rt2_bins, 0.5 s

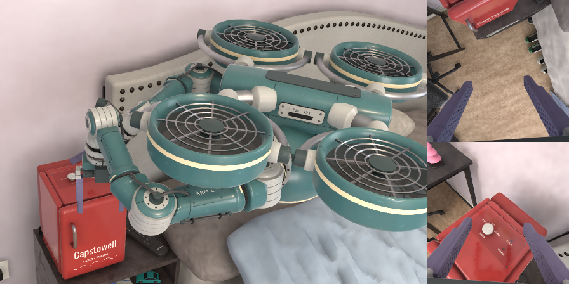R 504 6 942, 72 -6 -69, -7 -100 0, 80. L 363 218 959, 1 -2 -100, -90 -43 0, 80. Camera -20 1126 1764, 14 -84 -53, -97 -23 12

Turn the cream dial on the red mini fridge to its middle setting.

0 128 128 120 128 128 128 0 128 128 120 128 128 128 0
